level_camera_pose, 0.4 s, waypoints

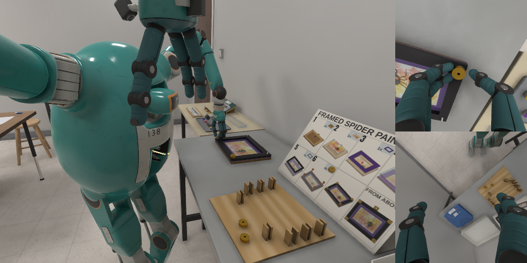R -35 69 302, 0 100 0, 42 0 91, 126, tips 0 -75 146, 12 74 147, -12 74 147. L 108 460 1102, -1 100 -1, -46 0 89, 29, tips 0 24 145, 12 -22 146, -12 -22 147. Base. Camera 1264, 0 37 93, 100 1 0
R491517325500600500542500591126t500500500i500500500m500500500 L527615525499600499454500589029t500500500i500500500m500500500 B500500500

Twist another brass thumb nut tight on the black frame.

R491518325 L528616525500600499454500589029i500501500
